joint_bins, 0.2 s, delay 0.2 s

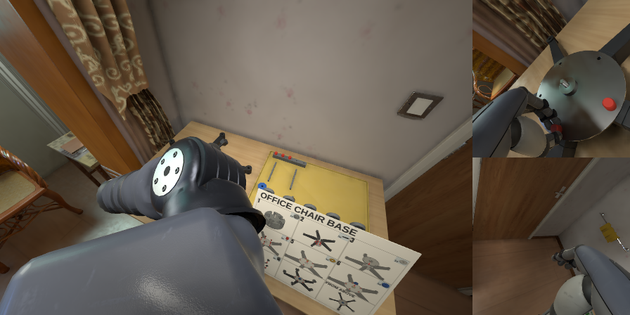R joints -3 124 18 122 101 -55 45, 462 -311 498, 0 0 -100, 100 0 0, 96, tips 15 -12 123, 21 106 124, 4 106 125, -13 107 122, -28 104 102. L joints -50 28 41 108 13 -92 104, 70 616 65, -5 -4 -100, 60 -80 1, 7, tips 15 -36 124, 23 -57 126, 7 -58 125, -10 -43 56, -22 -42 51. Torso joints 826. Base. Head 72 48. Camera 75 76 736, 21 63 -74, 95 -32 0

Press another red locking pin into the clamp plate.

128 128 128 128 128 128 128 255 128 128 128 128 128 128 128 128 128 128 128 128 128 128 128 128 128 128 128 128 128 128 31 128 133 129 129 124 129 128 124 128 128 128 128 128 128 128 128 128 128 128 128 128
